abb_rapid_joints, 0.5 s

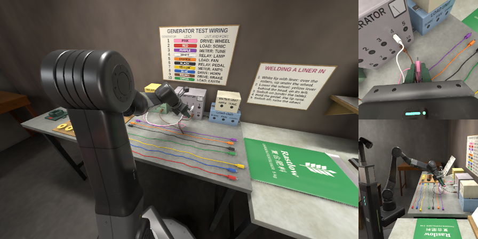R joints 48 24 89 -39 47 69, 316 -509 112, -6 -61 -79, -100 10 0, 15. Torso joints 240. Base. Head -42 34. Camera -104 -61 500, 61 -55 -57, -67 -74 0
MoveAbsJ [47.6,23.6,88.7,-38.6,47.3,69.5], vmax, fine, tool0;
g_MoveTo 14.6;
Set_torso [240.4];
Set_base [0.0,0.0,0.0];
Set_head [-42.3,34.5];

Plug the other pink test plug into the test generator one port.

MoveAbsJ [42.3,24.5,82.1,-28.5,43.8,48.4], vmax, fine, tool0;
g_MoveTo 0.0;
Set_base [0.1,0.0,0.0];
